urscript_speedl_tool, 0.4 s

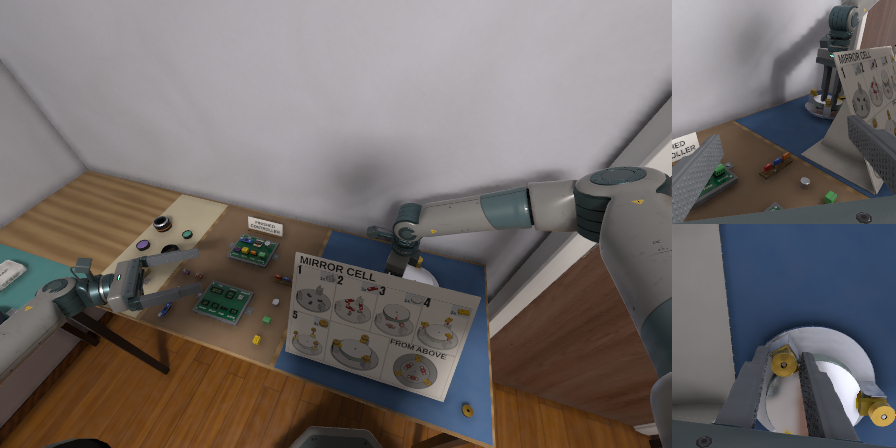R 174 733 435, 1 100 0, 45 -1 89, 32. L -354 598 387, 91 16 39, 41 -22 -88, 128. Base. Camera 1569, 0 74 67, 100 0 0

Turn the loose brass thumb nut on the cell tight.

speedl(in_tool([-0.001, 0.000, -0.001, 0.00, -0.01, -0.07]), a=5) # right
rq_move(254) # right
speedl(in_tool([0.000, 0.000, 0.000, 0.00, 0.00, 0.00]), a=5) # left
rq_move(0) # left
set_base([0.000, 0.000, 0.000])
